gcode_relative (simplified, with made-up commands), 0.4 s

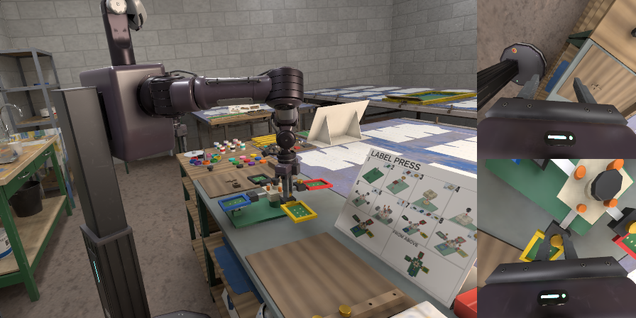R 455 -296 111, 0 0 -100, 96 27 0, 24. L 356 288 212, 0 0 -100, 100 5 0, 70. Base. Camera -350 -961 575, 63 72 -29, 73 -67 -9

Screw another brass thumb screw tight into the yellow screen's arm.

T1 G91 G1 X0.8 Y0.8 Z-4.1 A0.0 B0.2 C-31.1 S13.6
T2 G91 G1 X0.0 Y0.0 Z0.0 A0.0 B0.0 C0.0 S70.3
